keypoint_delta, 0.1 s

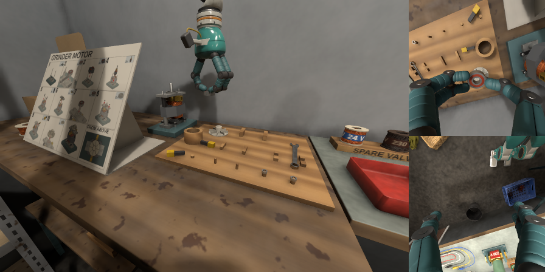R 393 2 -202, 0 100 0, -71 0 70, 126, tips 0 -75 146, 12 74 147, -12 74 147. L 13 44 420, 1 100 0, -68 1 73, 23, tips 0 21 129, 12 -19 130, -12 -19 131. Base. Head 44 23. Camera 196, 0 38 92, 100 0 0

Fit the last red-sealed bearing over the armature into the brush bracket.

R500500500500499500500499500 L472469526509500489489501511t500496498i500503499m500504498 B500500500
